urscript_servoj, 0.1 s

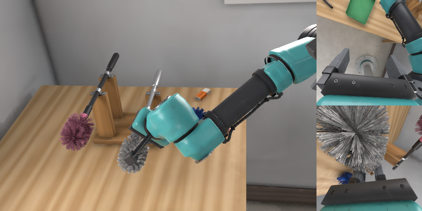R joints -23 79 43 -71 67 -20, 894 1 927, 50 -52 -69, 77 -9 63, 23. L joints -22 5 126 -43 37 -129, 513 192 1144, 44 -5 -90, 1 -100 6, 94. Camera 730 769 1575, 12 -80 -59, -99 -7 -10
servoj([-0.4029, 1.3856, 0.7490, -1.2342, 1.1622, -0.3480]) # right
rq_move(192) # right
servoj([-0.3882, 0.0946, 2.2009, -0.7476, 0.6387, -2.2435]) # left
rq_move(0) # left

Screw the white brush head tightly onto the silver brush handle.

servoj([-0.4017, 1.3768, 0.7761, -1.2587, 1.1511, -0.3155]) # right
rq_move(254) # right
servoj([-0.3878, 0.0949, 2.2004, -0.7464, 0.6382, -2.2448]) # left
